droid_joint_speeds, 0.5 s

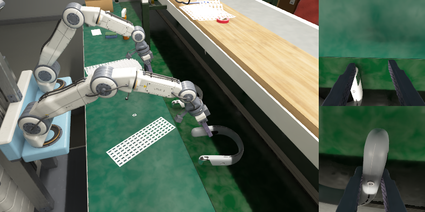R joints 12 55 53 0 45 -9, 953 -332 59, 44 -10 -89, 8 99 -7, 27. L joints -7 31 87 1 49 11, 806 117 95, 23 -5 -97, -9 99 -7, 53. Torso joints 532. Camera 576 -911 766, 20 73 -65, 96 -26 0

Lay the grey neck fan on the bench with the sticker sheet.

[0.06, -0.20, 0.39, -0.15, -0.19, 0.28, 1.00, 0.00, 0.00, 0.00, 0.00, 0.00, 0.00, 0.34, 0.000]
